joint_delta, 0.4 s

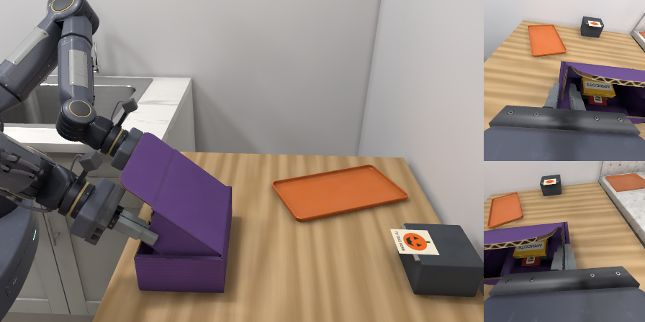R joints 15 37 50 140 58 -78 130, 444 -140 120, 83 -17 -54, -21 -98 -1, 2. L joints 25 45 58 133 44 -62 110, 486 68 121, 83 -17 -53, -19 -98 2, 20. Torso joints 531. Base. Camera 504 -752 596, 14 86 -48, 99 -16 0

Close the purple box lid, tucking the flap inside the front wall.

R498502498501495495504498 L628355580540576635472500 B500500500
